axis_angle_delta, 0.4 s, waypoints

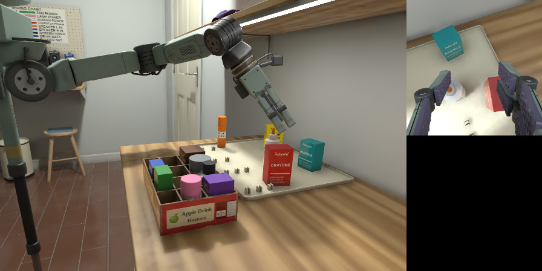R 853 -274 954, 58 -19 -79, -31 -95 1, 63. Base. Camera 495 -831 1082, 26 93 -26, 96 -27 2

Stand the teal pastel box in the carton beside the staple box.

position: 11.2 2.0 -1.9; rotation: 0.00 -0.08 1.00 28.7; gripper: 6.6
base: 0.0 0.0 0.0
